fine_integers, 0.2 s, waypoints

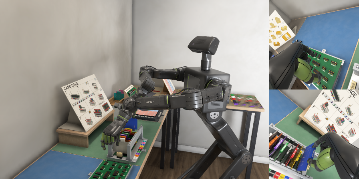R 530 52 188, 0 1 -100, 87 -50 0, 20, tips 15 23 124, 17 71 125, 6 45 63, -10 43 56, -22 42 51. L 674 291 133, 1 0 -100, -92 -40 -1, 39, tips 15 -10 124, 15 -84 125, 7 -43 74, -10 -40 66, -22 -39 59. Base. Camera 815 1333 702, -23 -94 -26, -97 23 2
53026,5170,18807,-27125,-15733,-101,1993,1498,2273,12372,1736,7075,12545,624,4458,6307,-1007,4254,5599,-2181,4175,5095,67416,29066,13308,-26222,17205,-83,3865,1475,-988,12403,1465,-8380,12545,659,-4326,7401,-973,-4040,6590,-2165,-3924,5907,0,0,0

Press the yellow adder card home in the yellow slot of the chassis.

52785,5022,18607,-27472,-15300,-123,542,2018,5796,11056,2072,3555,11054,625,4460,6298,-1021,4281,5593,-2141,4175,5083,67335,29008,13386,-26178,17272,-81,3922,1477,-1000,12405,1462,-8366,12545,659,-4375,7350,-975,-3958,6541,-2114,-3907,5824,-5,4,-1
